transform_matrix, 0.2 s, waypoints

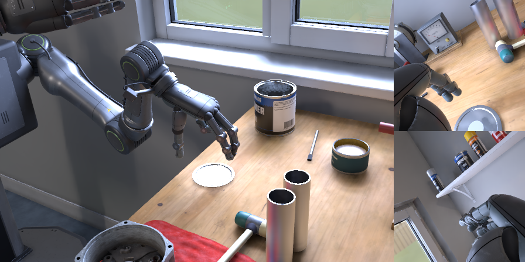R 709 -29 1352, 7 98 -17, 93 -1 37, 114, tips 18 -13 147, 25 124 148, 5 125 149, -15 125 145, -33 123 122. L 810 119 960, 18 -3 -98, -97 -17 -17, 110, tips 18 8 148, 28 -120 149, 8 -120 149, -11 -48 79, -25 -47 71. Camera 1302 -610 1503, -50 72 -48, 84 54 -7
right matrix: -0.358 0.931 0.074 0.709 0.190 -0.005 0.982 -0.029 0.914 0.365 -0.175 1.352; gripper: 0.114; thumb: 0.018 -0.013 0.147; index: 0.025 0.124 0.148; middle: 0.005 0.125 0.149; ring: -0.015 0.125 0.145; little: -0.033 0.123 0.122
left matrix: 0.167 -0.970 0.176 0.810 -0.984 -0.175 -0.029 0.119 0.059 -0.168 -0.984 0.960; gripper: 0.110; thumb: 0.018 0.008 0.148; index: 0.028 -0.120 0.149; middle: 0.008 -0.120 0.149; ring: -0.011 -0.048 0.079; little: -0.025 -0.047 0.071

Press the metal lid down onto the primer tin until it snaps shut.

right matrix: -0.359 0.931 0.074 0.709 0.190 -0.004 0.982 -0.029 0.914 0.366 -0.175 1.352
left matrix: 0.180 -0.983 0.034 0.823 -0.984 -0.180 -0.001 0.120 0.007 -0.034 -0.999 0.943; ring: -0.012 -0.048 0.079
